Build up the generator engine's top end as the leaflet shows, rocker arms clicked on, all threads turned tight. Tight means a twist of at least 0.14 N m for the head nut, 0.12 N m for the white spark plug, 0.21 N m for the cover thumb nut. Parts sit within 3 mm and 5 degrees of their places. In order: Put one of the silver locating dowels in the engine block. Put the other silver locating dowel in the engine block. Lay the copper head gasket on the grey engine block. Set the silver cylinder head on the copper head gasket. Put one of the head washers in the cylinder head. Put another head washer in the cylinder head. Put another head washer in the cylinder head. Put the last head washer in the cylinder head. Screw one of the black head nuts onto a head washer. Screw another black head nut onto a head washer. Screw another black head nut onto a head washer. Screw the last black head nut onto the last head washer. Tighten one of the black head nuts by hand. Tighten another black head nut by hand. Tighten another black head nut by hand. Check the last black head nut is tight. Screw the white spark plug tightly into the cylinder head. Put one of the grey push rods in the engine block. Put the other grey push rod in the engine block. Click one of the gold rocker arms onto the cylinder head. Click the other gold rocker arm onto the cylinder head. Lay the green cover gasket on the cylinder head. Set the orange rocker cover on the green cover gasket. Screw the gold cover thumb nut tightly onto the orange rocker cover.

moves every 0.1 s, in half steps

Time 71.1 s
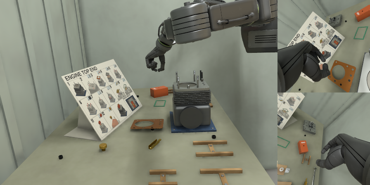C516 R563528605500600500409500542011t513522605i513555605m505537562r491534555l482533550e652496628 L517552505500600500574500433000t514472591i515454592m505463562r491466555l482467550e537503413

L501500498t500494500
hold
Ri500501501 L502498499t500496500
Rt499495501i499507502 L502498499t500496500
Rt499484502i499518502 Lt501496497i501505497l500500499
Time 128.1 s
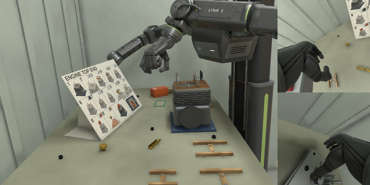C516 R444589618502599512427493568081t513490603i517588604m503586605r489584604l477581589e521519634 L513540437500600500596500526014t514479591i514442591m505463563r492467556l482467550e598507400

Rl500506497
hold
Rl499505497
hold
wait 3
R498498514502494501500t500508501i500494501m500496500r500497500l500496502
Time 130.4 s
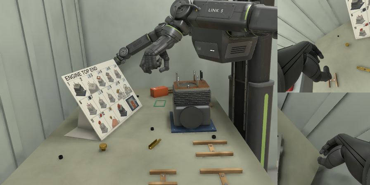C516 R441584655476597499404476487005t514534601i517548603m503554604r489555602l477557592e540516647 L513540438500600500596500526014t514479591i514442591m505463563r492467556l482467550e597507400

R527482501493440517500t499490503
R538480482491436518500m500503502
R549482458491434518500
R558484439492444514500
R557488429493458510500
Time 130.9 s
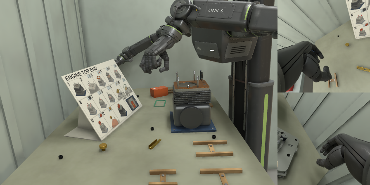C516 R448582650470594483420465452018t513524604i517555605m503555605r489555602l477557592e543520648 L513540438500600500596500526014t514479591i514442591m505463563r492467556l482467550e597507400

R555490422494468507500
R550492418495474505500
R549492414497476503500e546502515
R549492414497480503500e553516513
R545492427498484501500e549526510
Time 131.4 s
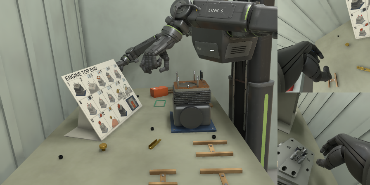C516 R458581633471592474432461438019t513524604i517555605m503555605r489555602l477557592e552520651 L513540438500600500596500526014t514479591i514442591m505463563r492467556l482467550e597507400

R538490446497488503500e542528505
R524492467498492501500e527522501
hold
hold
R503498497
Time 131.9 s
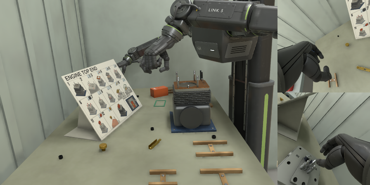C516 R462580626472592472435460435019t513524604i517555605m503555605r489555602l477557592e557524652 L513540438500600500596500526014t514479591i514442591m505463563r492467556l482467550e597507400

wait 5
R502498499
hold
hold
R503512497
R504526495499500502500e500530494
R504542493e503548488
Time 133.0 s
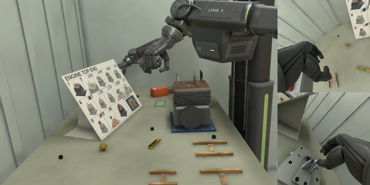C516 R463582626472591471435460435019t513524604i517555605m503555605r489555602l477557592e557525652 L513540438500600500596500526014t514479591i514442591m505463563r492467556l482467550e597507400

R502550494e500560484
R501556496e500562479
R501556496e498562477
R503552497
R503544497
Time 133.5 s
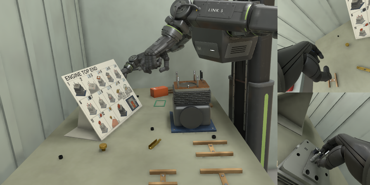C516 R463593625471591471436459435019t513524604i517555605m503555605r489555602l477557592e557537648 L513540438500600500596500526014t514479591i514442591m505463563r492467556l482467550e597507400

R502530499
hold
hold
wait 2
Rt500504500i500496500m500494499r500496500l500495500
hold
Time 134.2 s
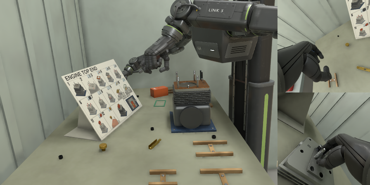C516 R463596625471591471436459435017t513525604i517554605m503554605r489554602l477556592e557540646 L513540438500600500596500526014t514479591i514442591m505463563r492467556l482467550e597507400

Rt500504500m500495500r500496500l500495500
Rt500504500i500496500m500496500r500496500l500495500
Ri500496500m500496500r500496500l500495500
Rt500503500i500496500m500495500r500496500l500495500
Rt500499500m500495500r500495500l500495500
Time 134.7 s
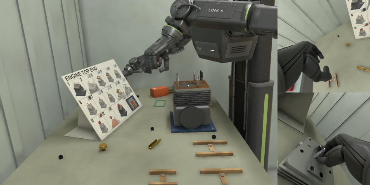C516 R463596625471591471436459435005t513530604i517549605m503547605r489549602l477548592e557540646 L513540438500600500596500526014t514479591i514442591m505463563r492467556l482467550e597507400

Rt500501500i500499500m501500500r501500500
Rt502521491i500489496m500496497r501497499
Rt506539476i499480489m501491494r501494498
Rt509546462i498473483m501486491r501492497
Rt508543465i498473483r501491496
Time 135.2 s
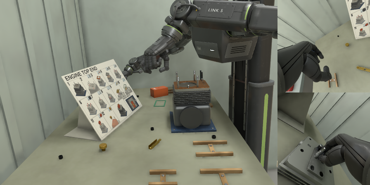C516 R463596626471591471435459435000t514535603i518547605m503545604r489547602l477544592e557540646 L513540438500600500596500526014t514479591i514442591m505463563r492467556l482467550e597507400

Ri498472483m500485492r501491496l500499500
Rm501485491
hold
Rr502492496
hold
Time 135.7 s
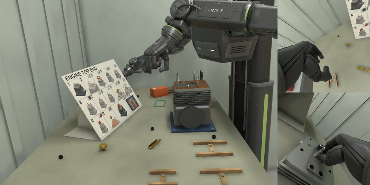C516 R463596625471591471436459435000t515536602i517546604m505545605r489544602l476543592e557540646 L513540438500600500596500526014t514479591i514442591m505463563r492467556l482467550e597507400

hold
R502488499
R502476499t505540467m500484490
R502460499
R502442499
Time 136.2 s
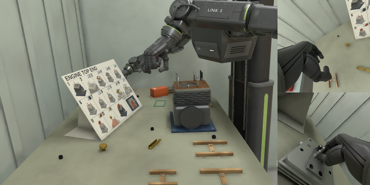C516 R463595625472592471435460435000t515535603i517545604m504545605r489544601l476543592e557539647 L512540438500600500596500526014t514479591i514442591m505463563r492467556l482467550e597507400

R504432499
R504420499
R504430499
R502444499
Re498486506
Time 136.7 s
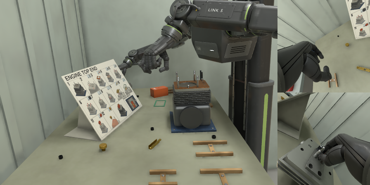C516 R463583625472592472435460435000t515535603i517545605m503544605r490543601l476543592e559532650 L513540438500600500596500526014t514479591i514442591m505463563r492467556l482467550e598507400

hold
R504484499
hold
hold
Rt504540467
hold
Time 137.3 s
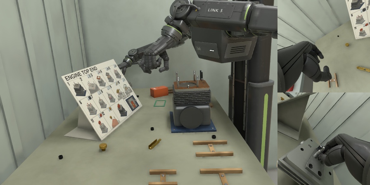C516 R463582625472592471435460435000t515535603i517545605m503544605r490543601l476543592e559530651 L513540438500600500596500526014t514479591i514442591m505463563r492467556l482467550e598507400

R502482499e500492500 L505492497e498494499
R504470499e500478500 L505480497e498482499
R504452499e500462500 L505464497e498464499
R505438497t503540468r501494497e500448500 L505448497e496450501
R505424497e501438502 L505436497e496440501
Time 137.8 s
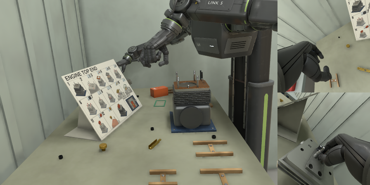C516 R463577625472592471435460435000t515535603i517545605m503544605r490544601l476543592e559526651 L513534438500600500596500526014t514479591i514442591m505463563r492467556l482467550e598503400

R505422497499500504500e501438502 L505432497e496440501
R504422499e501440502 L505434497e496442501
R504430499e500446500 L505440497e496446501
R504430499e500444500 L505440497e496444501
R504430499e498444499 L505442497e496442501
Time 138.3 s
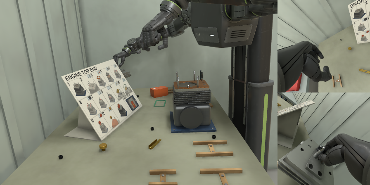C516 R463564625471591471435460435000t515535603i517545605m503544605r490544601l476543592e559514651 L513521438500600500596500526014t514479591i514442591m505463563r492467556l482467550e598491400

R504430499e500442500 L505440497e496440501
R505432497t502540468e498444499 L505442497e496442501
R505432497e498442499 L505442497e496442501
R505430497e498442499 L505442497e496440501
R504432499e498442499 L505442497e498440499
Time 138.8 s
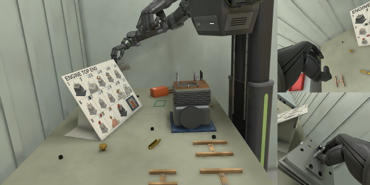C516 R462552625471591471435459435000t515535603i517546605m503544605r489544601l476543592e559502651 L513509438500600500596500526014t514479591i514442591m505463563r492467556l482467550e598479400

R504440499e499446498 L505450497e498442499
R504454499e492462498 L505464497e498456499
Rt501540469m501484489
R504480499
hold
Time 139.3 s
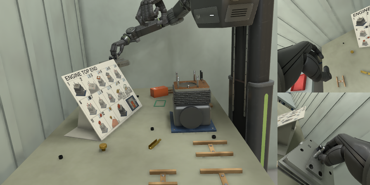C516 R462547625471591471435459435000t515535603i517545604m504544605r489544601l476543592e559495651 L513504438500600500596500526014t514479591i514442591m505463563r492467556l482467550e598472400

hold
hold
B498502496
B492508488
R507486498 B485516477
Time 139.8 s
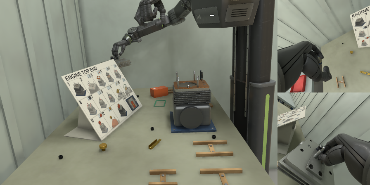C516 R466548628471591472434460437000t515535603i517545604m504544604r489544601l476543592e563495650 L512504439500600500597500524014t514479591i514442591m505463563r492467556l482467550e598471399

B478524467
B472530457
B466537448
B462542441
B459546435
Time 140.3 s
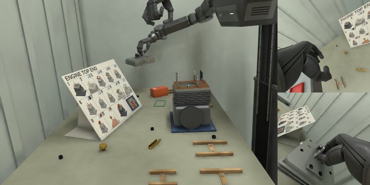C516 R508547636466591478423459450000t515535603i517545604m504544605r489544601l476543592e603494643 L518504442500600500600500506014t514479591i514442591m505463563r492467556l482467550e595471389

Rr501492496 B458549431
B456551428
B455552428
B456551429
B458549432
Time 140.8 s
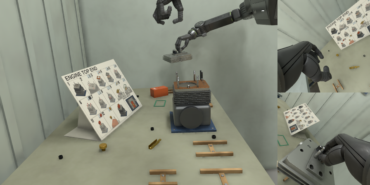C516 R568546636461591488413459472000t515535603i517545604m504544605r489543601l476543592e660494617 L527504446500600500598500479014t514479591i514442591m505463563r492467556l482467550e586472375

B460546436
B463541442
B468535449
B474529458
B480522468
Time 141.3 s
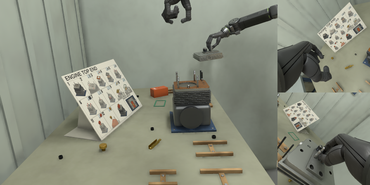C516 R610546625460591496409459489000t515535603i517545604m504544605r489543601l476543592e699495588 L533504447500600500592500461014t514479591i514442591m505463563r492467556l482467550e576472366

B486515479
B493507490
Ri498474483r502492496
hold
hold
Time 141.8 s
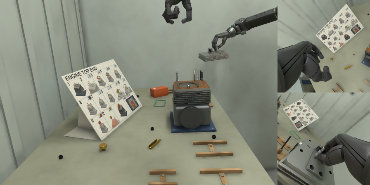C516 R615547624460591496409460492000t515535603i517545604m504544605r489542601l476543592e706494581 L533504448500600500591500458014t514479591i514442591m505463563r492467556l482467550e574472364

hold
hold
hold
Ri498474484m500483488
hold
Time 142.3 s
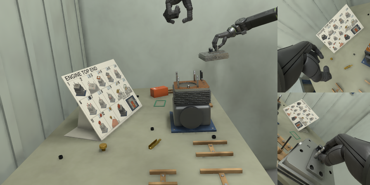C516 R615547623460591496409459492000t515535603i517545605m504544605r489542601l476543592e706495581 L533504448500600500591500458014t514479591i514442591m505463563r492467556l482467550e574471364

hold
hold
hold
R499482483
R491478473
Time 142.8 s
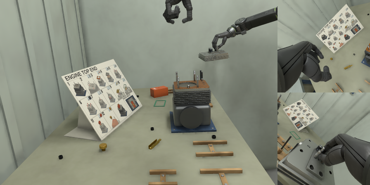C516 R615546623460591497409459492000t515535603i517545605m504544605r489542601l476543592e706494581 L533504448500600500591500458014t514479591i514442591m505463563r492467556l482467550e574471364

R479470455
R469464439499502504500
R461456425
R455452415499504504500e509466505
R454448412e504462507
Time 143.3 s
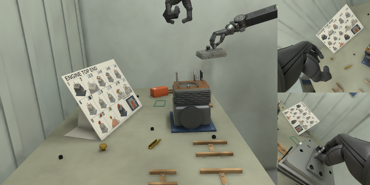C516 R608541611459591497409459494000t515535603i517545605m504544605r489542601l476543592e709491580 L533504448500600500591500458014t514479591i514442591m505463563r492467556l482467550e574471364

R452450410e497466510
R452452410501502504500e491476510
R452454410e489476511
R450460409500504506500i498474483r503492496e479470517
R451464407e469468521
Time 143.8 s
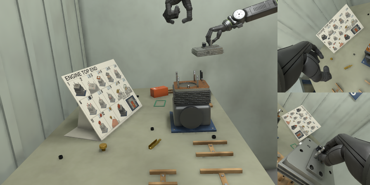C516 R598535594459591498409459495000t515535603i517545605m505544605r490542601l476543592e707484583 L533504448500600500591500458014t514479591i514442591m505463563r492467556l482467550e574471364

R448472403498502506500e470486519
R451476401496502505500m500482487r501493496e464502517
R456480413e462496518
R464482428498502506500
R469486441
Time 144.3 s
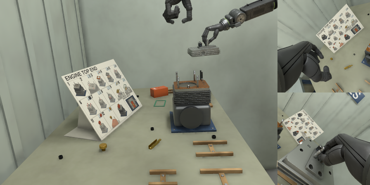C516 R589533577458591498409458497000t516535603i517545604m504544605r490541601l476543592e700482587 L533504448500600500591500458014t514479591i514442591m505463563r492467556l482467550e574471364

R469488441501502504500
R461490431501504504500
R452490418
R447488406499502504500
R446486402
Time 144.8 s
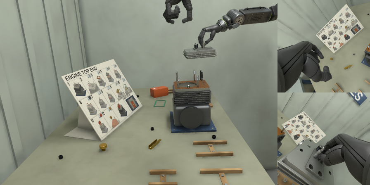C516 R580533564457590499410457500000t516535603i517545604m504544604r490541601l476543592e694500584 L533504448500600500591500458014t514479591i514442591m505463563r492467556l482467550e574471364

R446486402499502504500
R448486403
R450486405500502506500
R452486406500502506500
R452486406
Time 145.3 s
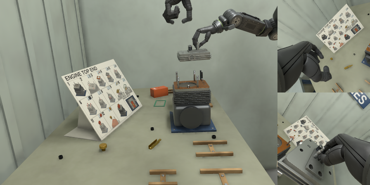C516 R569533545456590499410456501000t516535603i517545604m504544604r490541601l476543592e678521575 L533504447500600500591500458014t514479591i514442591m505463563r492467556l482467550e574471364

R452486406499502504500e408564443
R449488407499502504500e409556439
R451488407499502504500e410548436
R451488407499504504500e413542432
R456492413
